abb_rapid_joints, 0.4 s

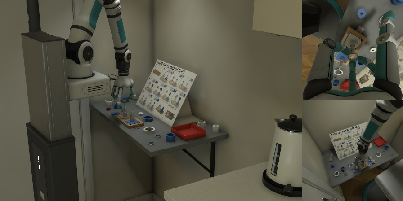R joints -25 28 136 1 17 53, 381 151 102, 0 0 -100, 88 -48 0, 25, tips 0 -21 132, 100 -33 140, 13 17 132, -12 17 132, -97 -31 140. Torso joints 787. Base. Camera -678 -1673 792, 53 79 -31, 83 -56 -1
MoveAbsJ [-25.0,27.5,135.5,0.6,16.8,53.3], vmax, fine, tool0;
g_MoveTo 25.5;
Set_thumb [0.0,-20.5,132.3];
Set_index [99.6,-32.8,140.1];
Set_middle [12.6,17.1,132.1];
Set_ring [-12.1,16.5,132.2];
Set_little [-97.2,-31.5,140.3];
Set_torso [787.2];
Set_base [0.0,0.0,0.0];

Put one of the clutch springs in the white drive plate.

MoveAbsJ [-24.6,32.8,134.2,0.8,12.9,52.8], vmax, fine, tool0;
g_MoveTo 10.6;
Set_thumb [0.0,-18.1,131.0];
Set_index [103.9,-34.3,136.5];
Set_middle [11.3,15.2,131.1];
Set_ring [-11.1,14.6,131.0];
Set_little [-96.9,-31.5,140.4];
Set_base [0.0,-0.2,0.0];
